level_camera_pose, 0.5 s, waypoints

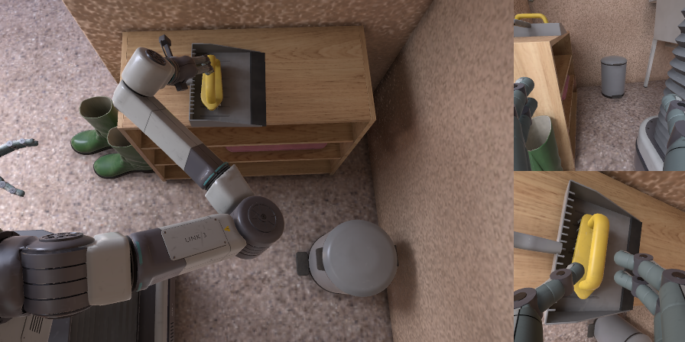R -136 909 524, 31 82 48, 88 -44 19, 30, tips 0 -24 145, 12 23 147, -12 23 147. L -640 1087 315, 99 7 -10, -11 8 -99, 126, tips 0 75 145, 12 -74 147, -12 -74 147. Camera 1676, 2 96 27, 100 -2 0
R466727381531582548588456519030t500500500i500500500m500500500 L340772329599507490489508401126t500500500i500500500m500500500

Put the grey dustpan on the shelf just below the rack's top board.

R460726377529562573565431533030
